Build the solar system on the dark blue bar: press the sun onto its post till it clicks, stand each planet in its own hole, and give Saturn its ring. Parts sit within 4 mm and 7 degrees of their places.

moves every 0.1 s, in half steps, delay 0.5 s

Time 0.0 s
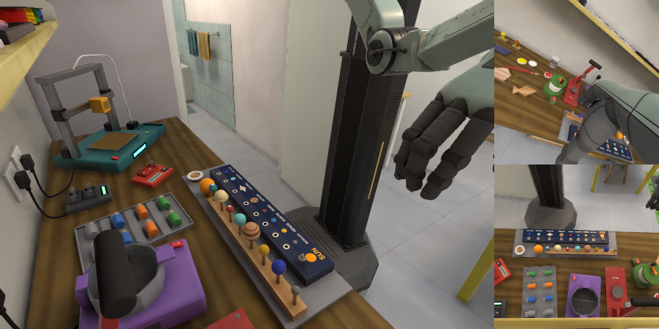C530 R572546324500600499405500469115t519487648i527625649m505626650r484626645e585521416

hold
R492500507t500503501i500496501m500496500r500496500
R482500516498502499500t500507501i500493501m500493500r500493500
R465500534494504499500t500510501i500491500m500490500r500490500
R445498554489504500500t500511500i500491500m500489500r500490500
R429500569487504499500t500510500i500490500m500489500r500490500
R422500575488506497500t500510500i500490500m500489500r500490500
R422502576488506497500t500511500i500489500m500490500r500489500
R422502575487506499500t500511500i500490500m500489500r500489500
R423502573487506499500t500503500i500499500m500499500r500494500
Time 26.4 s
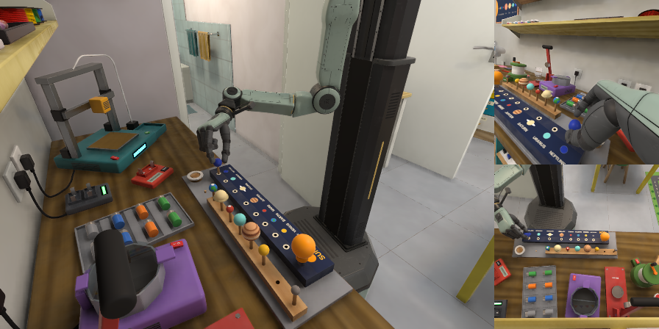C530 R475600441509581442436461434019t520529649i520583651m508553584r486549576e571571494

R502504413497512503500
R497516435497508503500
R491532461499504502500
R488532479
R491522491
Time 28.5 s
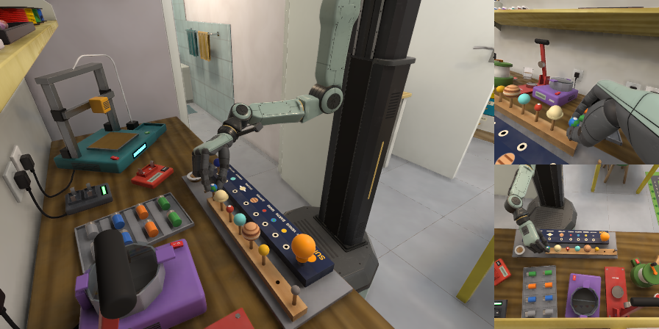C530 R473606407500580440429458444008t520536649i521574651m508553589r486548579e571571494

R500448500500498500500m500500497r500501497
R504430495500494500500
R511412490500490500500
R529418476500488500500
R553442456498486499500
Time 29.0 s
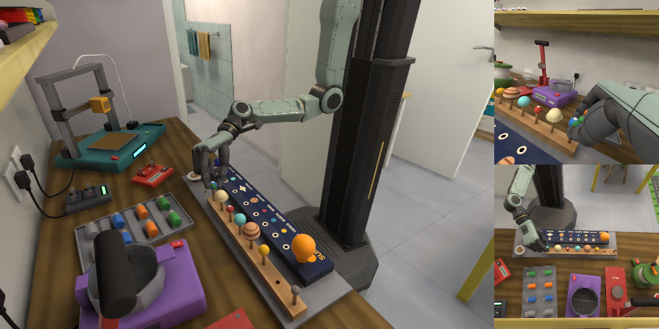C530 R473601407499580440429458444008t520536649i521574650m508553583r486548574e571571494

R573468441498486499500
R582488436500488500500
R582498434500488500500
R582504434498488499500
R576522440498488499500
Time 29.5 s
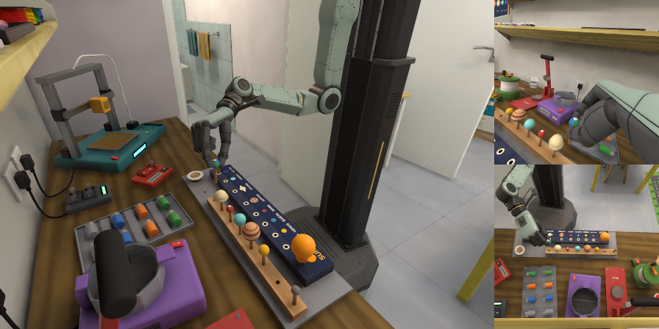C530 R480582401505580440434458438008t519536649i521574650m508553582r486549572e569571493

R562550449498486499500
R542568466498486499500
R517572486498490499500
R503560497
R499538502
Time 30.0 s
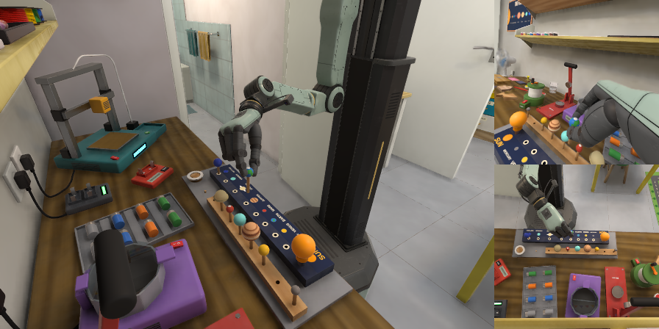C530 R503582384511580442441458431008t519536649i521574650m508553582r486549572e573571496

R499520502
hold
hold
R500500500
hold
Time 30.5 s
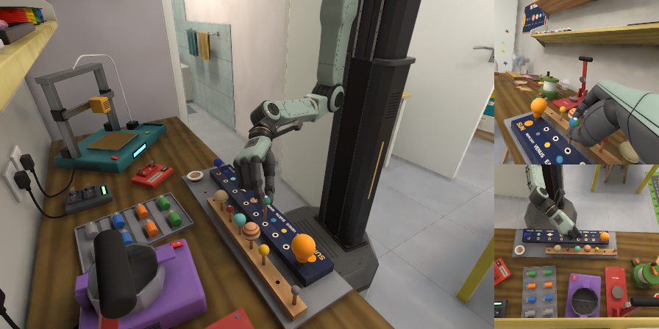C530 R509598379516580442446458427008t519536649i521574650m508553582r486549572e573571497

R501500498503498499500
R501502498508498497500
R499504497510500498500
R498504499505500498500
R498504499
R500508500
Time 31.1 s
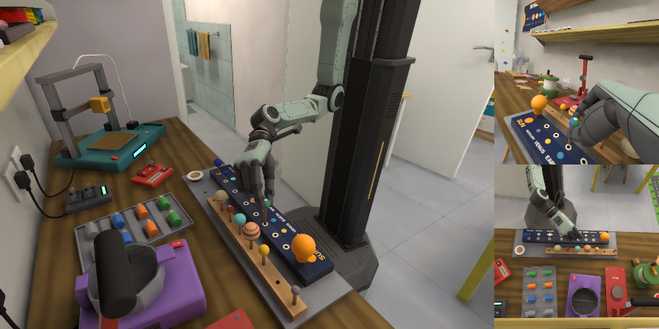C530 R509599379517580442447458427008t519536649i521574650m508553582r486549572e573571496

R500512500
R500516500
R500516500
R500516500
R499512502
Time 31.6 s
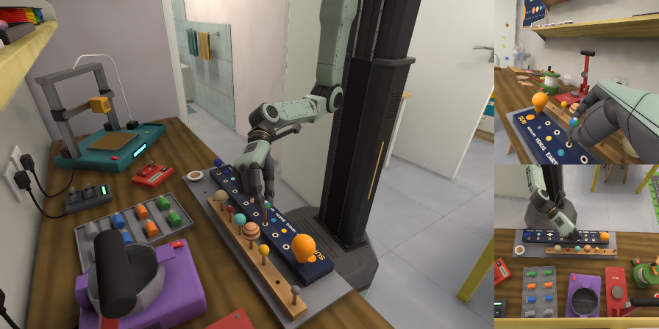C530 R509601379518582446446462425008t519536649i521574650m508553582r486549572e572571495

Rt501505498i500497499m500500499
R500500500
hold
hold
R500500500t500502500i500498500
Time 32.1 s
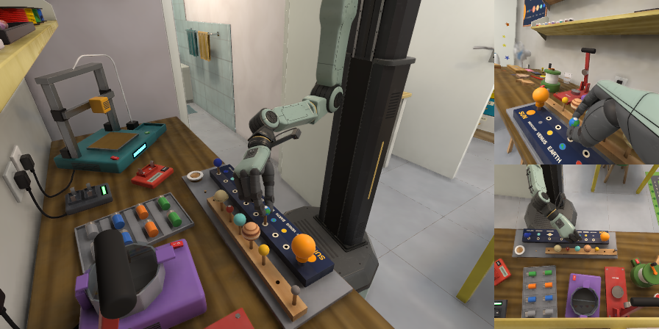C530 R509605379518582446446462425008t519536649i521574650m508553582r486549572e572571495

R500502500t500500501i500499500
Rt500499500i500501500
hold
Rt500499500i500501500
Ri500502500
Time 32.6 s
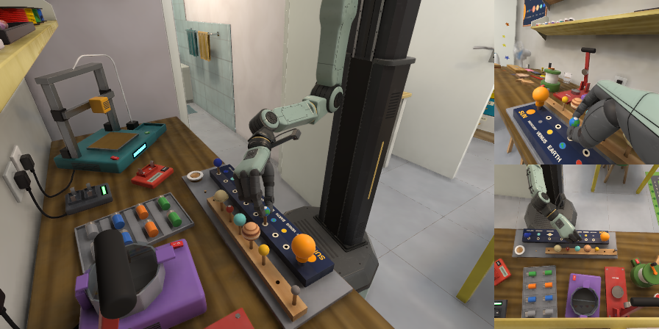C530 R509605379518582446446462425008t520537648i521575650m508553581r486549572e572571495

R502498501t500495500i499505500m500500501
R503492503t500495500i499507500m500499504r500499504
R506474507500502500500m500498505r500499505
R507460508501504503500m500499504r500499506
R511468496501510512500m499500503
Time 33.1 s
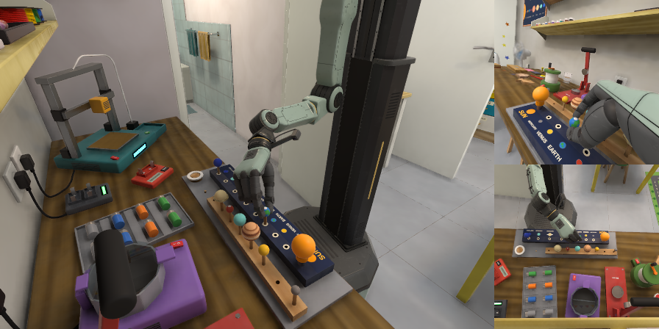C530 R509605379518582446446462425011t519535649i521576650m508553581r486549572e572571495

R508482482503518519500m499500503
R506490472503520519500m500500503r500500501
R506494468502518516500m500501502
R504496467502516516500
R504498467502514516500
